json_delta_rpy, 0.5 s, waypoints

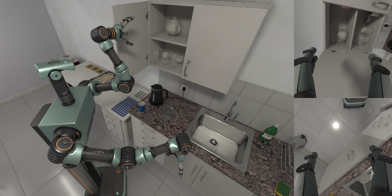R 657 -238 1162, 0 0 -100, 0 100 0, 126, tips 0 -75 146, 12 74 147, -12 74 147. L 428 326 1788, 69 71 -13, -4 -14 -99, 126, tips 0 75 145, 12 -74 147, -12 -74 146. Camera 430 -591 2010, 8 76 -65, 99 -11 0

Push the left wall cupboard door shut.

{"right": {"position": {"x": 0.0, "y": -0.6, "z": 0.1}, "rotation": {"roll": 0.0, "pitch": -0.1, "yaw": 0.0}}, "left": {"position": {"x": -146.9, "y": 40.2, "z": 15.5}, "rotation": {"roll": 4.9, "pitch": -5.4, "yaw": 6.7}, "thumb": {"thumb_x": 0.0, "thumb_y": -0.1, "thumb_z": 0.0}, "middle": {"middle_x": 0.0, "middle_y": -0.3, "middle_z": -0.5}}}
